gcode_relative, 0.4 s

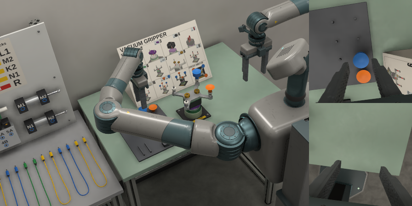R 446 -100 178, 0 0 -100, 9 -100 0, 84. L 610 382 91, -1 0 -100, 100 10 -1, 49. Base. Camera -773 725 1355, 71 -21 -67, -37 -92 -11

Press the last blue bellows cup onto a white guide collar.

T2 G91 G1 X0.0 Y0.6 Z-5.3 A0.0 B0.2 C0.0 S48.6
